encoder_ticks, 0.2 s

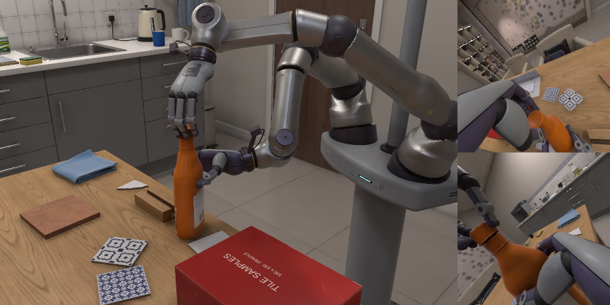R joints -37 71 81 53 -65 40, 678 96 142, 84 49 -21, 50 -86 0, 60, tips 18 6 137, 25 82 137, 5 83 137, -15 86 134. L joints -28 57 52 -55 79 88, 677 104 271, 0 0 -100, -65 -76 0, 30, tips 17 -27 137, 25 -74 138, 5 -73 138, -13 -66 134. Camera 906 998 589, -32 -87 -38, -94 35 -1
1631,2856,2967,2652,1309,2502,60,18,6,137,25,82,137,5,83,137,-15,86,134,1729,2692,2635,1422,2944,3052,30,17,-27,137,25,-74,138,5,-73,138,-13,-66,134

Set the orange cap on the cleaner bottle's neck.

1631,2855,2968,2654,1310,2505,45,21,49,129,24,63,133,5,72,134,-15,81,134,1732,2674,2678,1415,2913,3062,15,20,-63,123,23,-49,129,5,-58,132,-13,-66,134
